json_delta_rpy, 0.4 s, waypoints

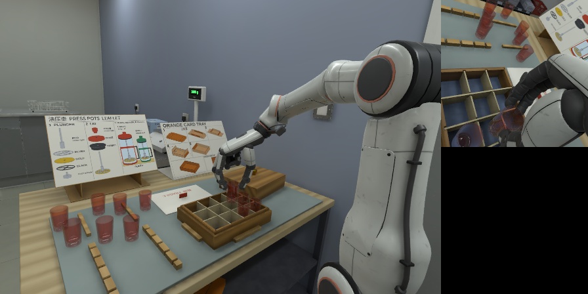R 496 -125 986, -1 1 -100, 72 69 0, 36, tips 21 38 177, 33 96 178, 9 95 178, -14 61 80, -31 60 72. Base. Camera 4 405 1278, 71 -66 -23, -67 -74 6

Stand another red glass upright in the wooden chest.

{"arm": {"position": {"x": -0.9, "y": 0.1, "z": -42.9}, "rotation": {"roll": 0.0, "pitch": -0.1, "yaw": 0.0}, "grip": 0.16, "thumb": {"thumb_x": 1.1, "thumb_y": 11.4, "thumb_z": -3.0}, "index": {"index_x": -0.8, "index_y": -5.9, "index_z": -1.2}, "middle": {"middle_x": -0.1, "middle_y": -4.6, "middle_z": -2.0}, "ring": {"ring_x": -0.3, "ring_y": 0.0, "ring_z": -0.3}, "little": {"little_x": 0.5, "little_y": 0.0, "little_z": 0.0}}, "base": {"forward": 0.0, "left": -0.2, "turn_left": 0.0}}
